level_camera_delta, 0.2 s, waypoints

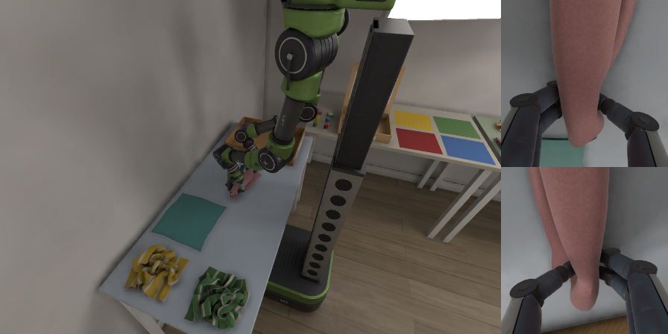R 11 931 1029, -2 100 1, -85 -2 52, 7, tips 0 -11 142, 12 12 145, -12 12 145. L -79 932 868, -4 100 2, 85 4 -52, 10, tips 0 13 143, 12 -14 145, -12 -15 145. Base. Camera 1760, 0 66 75, 100 0 0

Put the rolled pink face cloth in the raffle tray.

R502475503507496514493t500509496i500492497m500492497 L501474502507496512490t500489495i500509497m500510497
